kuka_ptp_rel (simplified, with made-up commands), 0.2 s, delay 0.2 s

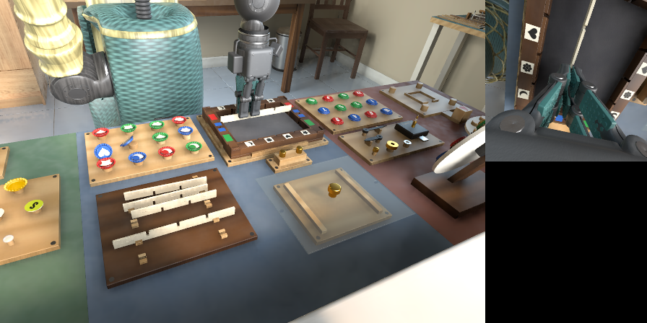R joints 157 7 57 113 -27 -62 -23, 482 142 44, 1 0 -100, 100 0 1, 2. Torso joints 205. Camera 1049 -156 381, -70 37 -61, 41 91 7

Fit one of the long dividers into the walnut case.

PTP_REL {A1 -0.16, A2 -0.14, A3 -0.19, A4 0.31, A5 -0.17, A6 0.54, A7 0.09}
GRIP(0.0)
